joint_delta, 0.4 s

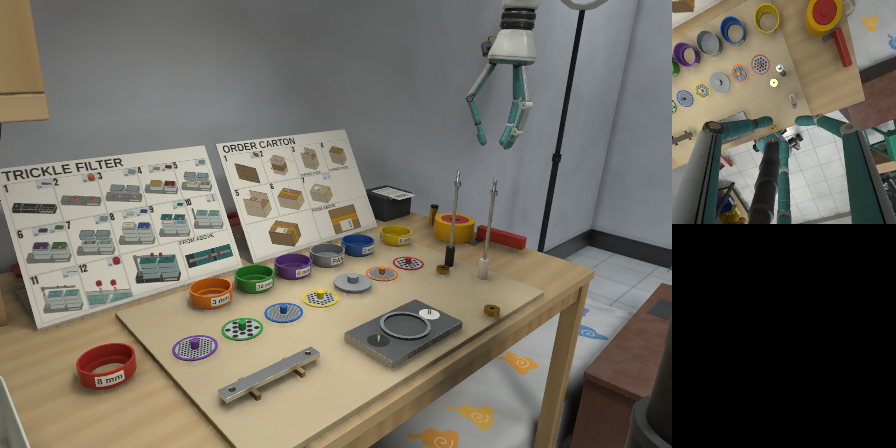R joints 19 107 -21 115 -75 80 -4, 349 -429 1142, 3 3 -100, -93 -37 -3, 40, tips 0 -26 200, 23 13 200, -23 13 200. Torso joints 482. Base. Camera 117 557 1301, 49 -80 -33, -85 -53 2

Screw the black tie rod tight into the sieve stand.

R650439379445462548329501t500500500i500500500m500500500 B500500500
